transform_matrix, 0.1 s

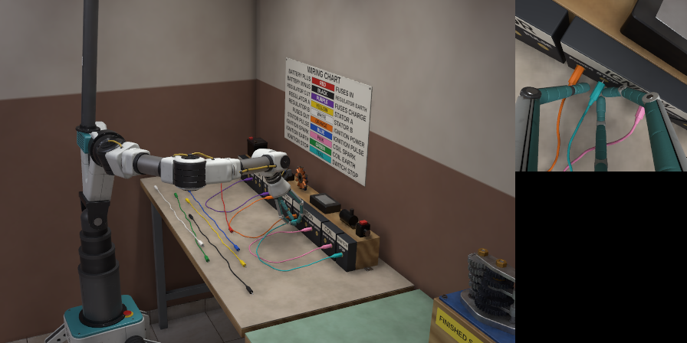R 655 -455 53, 44 -4 -90, -9 -100 0, 16, tips 0 -26 199, 7 4 200, -7 4 200. Base. Camera -430 -2183 997, 44 83 -34, 88 -47 0
matrix: 0.894 -0.093 0.438 0.655 -0.084 -0.996 -0.041 -0.455 0.440 0.000 -0.898 0.053; gripper: 0.016; thumb: 0.000 -0.026 0.199; index: 0.007 0.004 0.200; middle: -0.007 0.004 0.200
base: 0.000 0.000 0.000

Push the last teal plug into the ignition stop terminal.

matrix: 0.903 -0.128 0.409 0.653 -0.116 -0.992 -0.055 -0.454 0.413 0.002 -0.911 0.053; gripper: 0.015; index: 0.006 0.004 0.200; middle: -0.006 0.003 0.200
